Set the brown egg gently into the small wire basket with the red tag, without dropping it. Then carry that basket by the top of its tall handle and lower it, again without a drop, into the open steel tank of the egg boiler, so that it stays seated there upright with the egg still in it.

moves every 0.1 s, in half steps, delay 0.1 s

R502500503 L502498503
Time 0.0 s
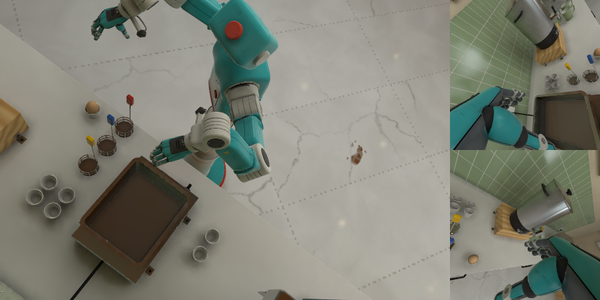C565 R476715401500600500402500481063t510492581i514569582m503570583r492570580l481569568e516708444 L517711324500600500598500518063t510508581i514431582m503430583r492430580l481431568e569715324

hold
Rr500493501l500499501
Ri501500500m501500500r500472496l501484505
R505500504i502500500r501461481l504464497
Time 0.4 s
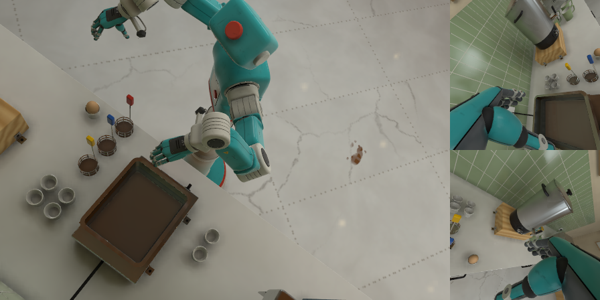C565 R476715401500600500402500481063t510492581i514569582m503570583r492565581l481567568e516708444 L517711324500600500598500518063t510508581i514431582m503430583r492430580l481431568e569715324

Rm501500500r502467465l505460479
Rm501500500r502485469l503475470
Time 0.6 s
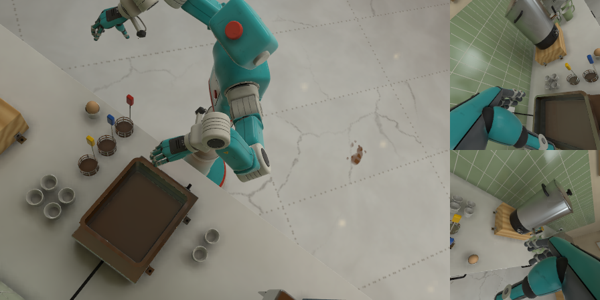C565 R476715401500600500402500481063t510492581i515569582m503570583r492535569l484541570e516708444 L517711324500600500598500518063t510508581i514431582m503430583r492430580l481431568e569715324

Rl501493477
Rl500500489
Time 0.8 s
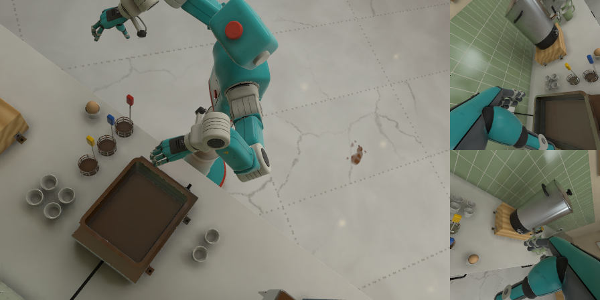C565 R476715401500600500402500481063t510492581i516569582m504570583r494527547l486525547e516708444 L517711324500600500598500518063t510508581i514431582m503430583r492430580l481431568e569715324

Rm500499500 Lt500499500i500501500m500501500r500501500l500501500
R499510503498498501500r500500499l500501498 L500506514500496500500
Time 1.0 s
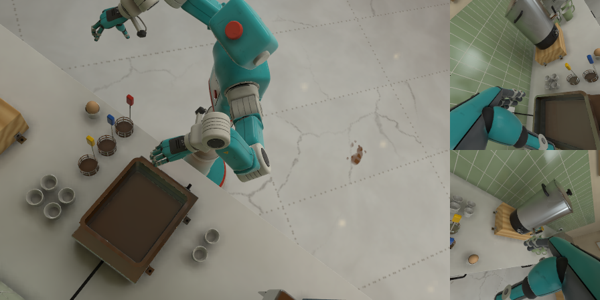C565 R476715401500600500402500481063t510492581i516569582m504570583r494527544l486525541e516708444 L517711324500600500598500518063t510508581i514431582m503430583r492430580l481431568e569715324

R495526503496496500500t500501500i500499500m500499500 L491514530500492500500t500498500i500501500r500501500
R487550506496496500500m500499500 L480522551500486500500t500498501i500501501m500502500r500502500l500502501
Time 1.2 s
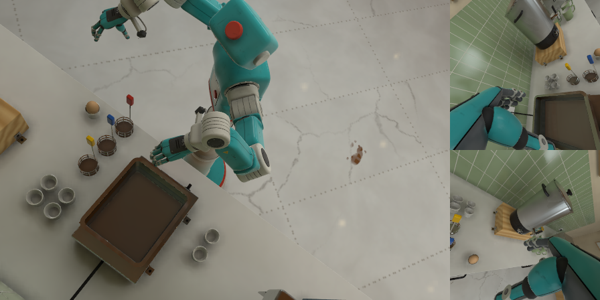C565 R476716401500600499402500480063t510492581i516569582m504569583r494527544l486526540e515710446 L516712325500600500598500520063t510506581i514432582m503431583r492431580l482433568e568716324

R480570506493494500500t500502501i500498501m500499500 L473532570498480501500i500502501m500501500r500501500l500502502
R476582504491490501500m500498500 L469540582498474501500t500492501i500505501m500501500r500504500
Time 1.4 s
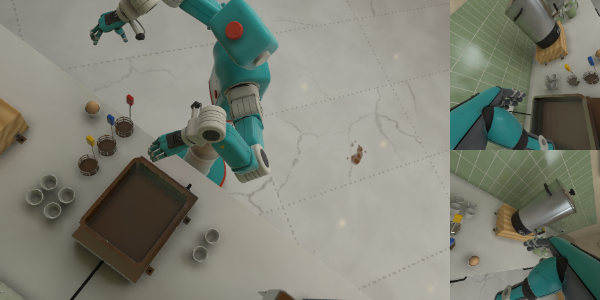C565 R474722401500600498402499479063t510493581i516568582m504569583r494527544l486526540e512714449 L514715331500600500597500526063t510506582i514432583m503432583r492432580l481433568e567716324

R473588503491490501500t500502501m500499500 L465542587500472500500t501474501i500514502m500506501r500505500l500503502
R473590503491490501500t500507502i500497501m500498501 L467542588501472502500t500497500i500503500m500505500e464472526
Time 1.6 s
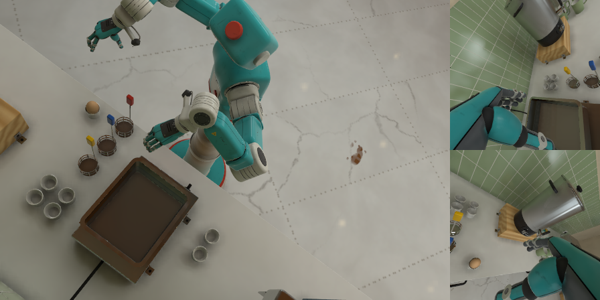C565 R471731401500600494403498475063t510494582i516567583m504568583r494527544l486526540e510720453 L510719340500600499593500536056t510500583i514436584m503432583r492434580l481434569e564714326

R476590504491490501500t500522502i499489502m500490501r500500499l500500499 L465542587501474502500t500495500i500502500m500503500r500504500l500503502
R478590502491490501500t500503500i500499500m500498500r499500500 L467542586501474502500t501481494i500513498m500511499
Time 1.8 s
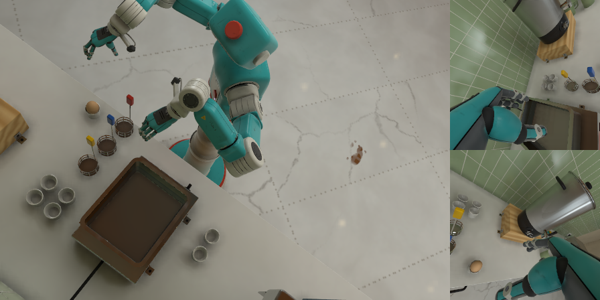C565 R467741401500600491404497472058t510498583i516566583m504566583r494527544l486526540e508726456 L506724349500600499589500545044t510492583i514441584m503437583r492437580l481436570e560711329

R478592502491490501500t501518499i499493501m500490499r500500499 L467544586500472500500t500487499i500506500m500505500r500504500l500503501
R478592502489490502500t500491498i500503498m500502499r500500501 L467548586500472500500t502475490i500516496m500512498
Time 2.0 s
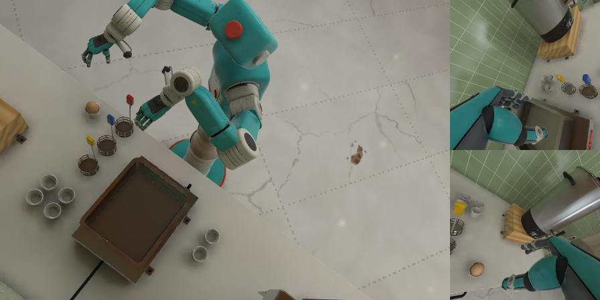C565 R465751401500599488405496468046t510506584i515562584m504562583r493527543l486526539e507731458 L502729358500600499585500553027t511482582i514448584m503442583r492439580l481438571e554708334

R479592501489490502500t500507499i500496500m500493499r500500499 L468552583501472502500t499514501i500496499m500501500r500505500l500503501
R481592500491492501500t499488499i501503499m500504500r500500501l500500501 L472558578501470502500t499518502i500493500r500503500l500503501e436490567
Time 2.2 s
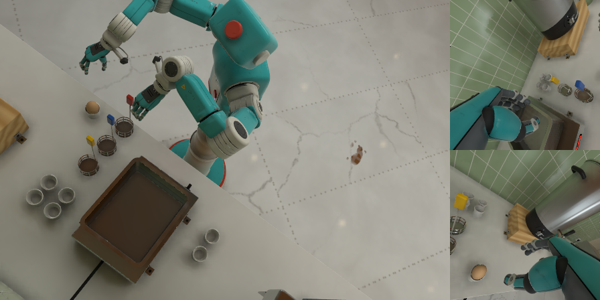C565 R462761401500599484407494465042t510508583i515560584m504560583r494527543l486526539e507737459 L498734367500600499579500561012t511472579i514454582m503447582r492441580l481440571e547706341

R484592498493492500500t500492499 L473564572501470502500t499521503e437500572
R488592496496494500500i500503499 L476572566501476502500e439514568
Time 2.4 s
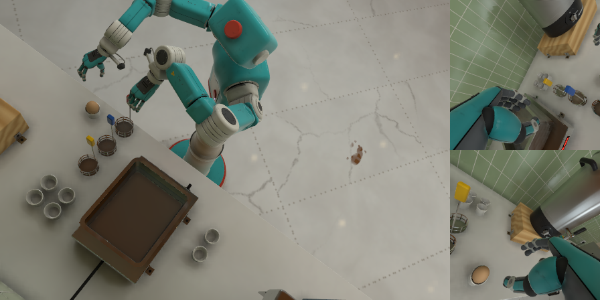C565 R460771401500598481408493462045t510505583i516561584m504560583r494527543l486526539e507743459 L495741375500600499572501570033t510489582i514446583m503445583r492443580l481442572e541705348

R490594495496496500500 L478578557501482502500e443526563
R491590494 L480582551500486500500
